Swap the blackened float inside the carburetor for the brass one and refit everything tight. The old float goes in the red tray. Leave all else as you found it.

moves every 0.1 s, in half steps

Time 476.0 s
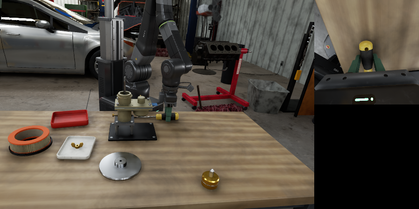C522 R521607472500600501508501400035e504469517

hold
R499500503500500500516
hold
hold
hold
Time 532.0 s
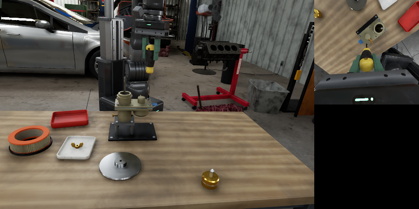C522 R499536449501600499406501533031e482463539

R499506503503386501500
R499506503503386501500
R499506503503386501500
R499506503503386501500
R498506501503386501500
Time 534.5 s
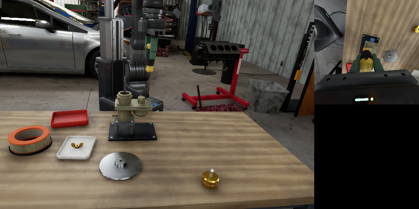C522 R498535448499600500534501406031e483463538

R499498503500614500500
R500498504500614500500
R502500504500616500500
R502500504500616500500
R502498504500614500500
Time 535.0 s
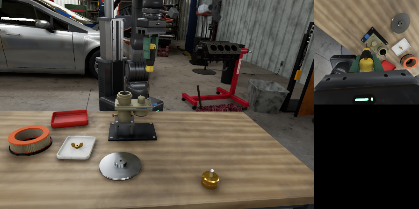C522 R498535449500600501442500418031e482463539

R502498504500614500500
R501498502500616500500
R501500502500616500500
R501500502500616500500
R503498501500614500500
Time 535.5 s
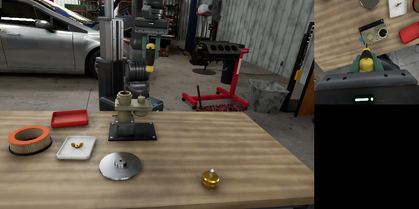C522 R499535449500600500402500522031e482463539

R503498501500614500500
R503500501500616500500
R503500501500616500500
R502498499500614500500
R500500500500606500500
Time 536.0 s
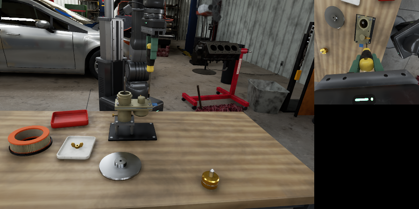C522 R499535449501600500472500596031e482463539

R500506500500568500500
R501512502498526501500
hold
R501506502
hold
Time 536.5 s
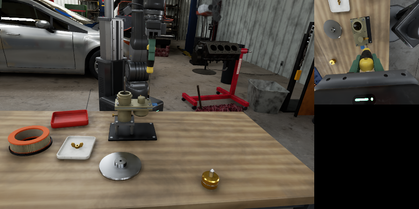C522 R499536449500600499492501600031e482463539

hold
R501506502502452499500
R501506502502404499500
R500506504502384499500
R500506504502382499500
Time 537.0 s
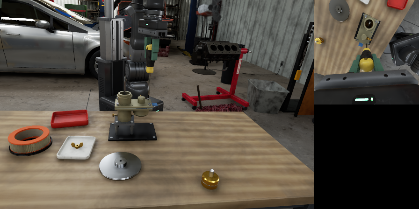C522 R499536449500600499433501574031e482463539

R499506503502382499500
R499506503503384501500
R499506503503384501500
R499506503503382501500
R498506501503382501500
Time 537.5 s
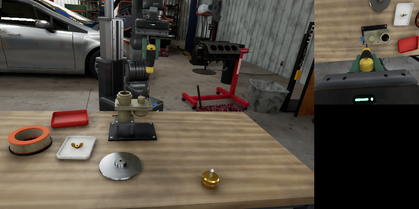C522 R499536449500600499403500477031e482463539

R498506501503382501500
R498506501503382501500
R498506501501382502500
R500506500501382502500
R500506500501382502500
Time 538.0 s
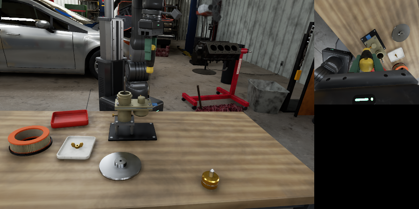C522 R498536449500600500474500403031e482463539

R500506500501382502500
R500506500501382502500
R500506500501384502500
R500506500501384502500
R502506499501382502500
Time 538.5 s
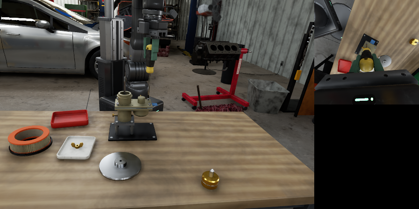C522 R498536448500600500572500431031e483463538

R502506499501382502500
R503506501500382500500
R501506502500390500500
R501506502500430500500
R500506500500472500500
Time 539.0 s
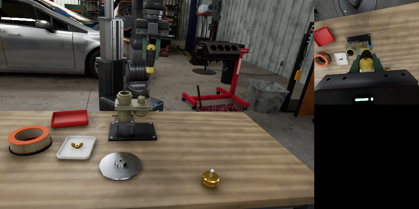C522 R499536448500600499600500507031e483463538

hold
hold
R501476502
R501446502500504500500
R496428506498524501500
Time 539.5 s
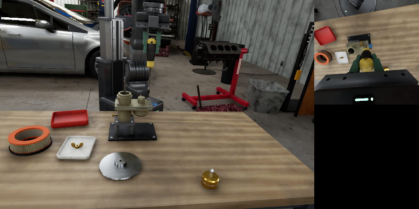C522 R499531448500600499600500507031e482463539

R492438515499548503500
R483484539494562507500
R474538563490570511500
R469572579484578512500
R470588581479584512500
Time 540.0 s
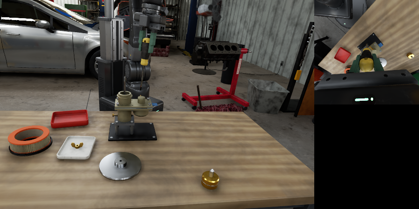C522 R493534462490599492583504444031e477464553

R475602569480590509500
R480612551484592508500
R487618524492592506500
R495616503497586504500
R499592494500560500500
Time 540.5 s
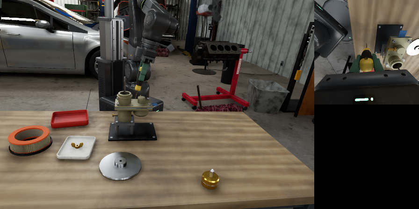C522 R489562471478597495523501403031e476464552

R500560496499532498500
R500528500499514498500
R500508500
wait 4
R500500500
hold
hold
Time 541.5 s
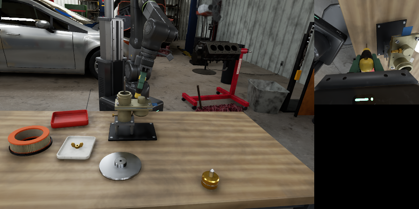C522 R489570470478598499508500400031e480463545

hold
R529512502500502496507
R560526505502502490500
R583544507501500484507
R590558508501500478500
